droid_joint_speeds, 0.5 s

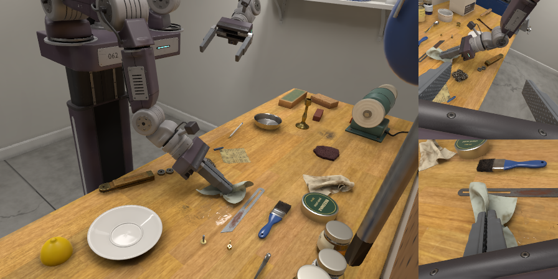R joints 4 81 87 147 44 8, 624 -128 918, 74 33 -59, 40 -92 0, 2. L joints 32 35 124 64 72 26, 382 124 1180, 21 -87 -44, -96 -27 8, 110. Torso joints 835. Camera 949 -641 1395, -53 69 -49, 77 63 6

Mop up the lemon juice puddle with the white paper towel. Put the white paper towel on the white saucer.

[-0.01, -0.42, 0.33, 0.03, -0.18, 0.08, 0.98, 0.00, 0.00, 0.00, 0.00, 0.00, 0.00, 0.00, 0.000]
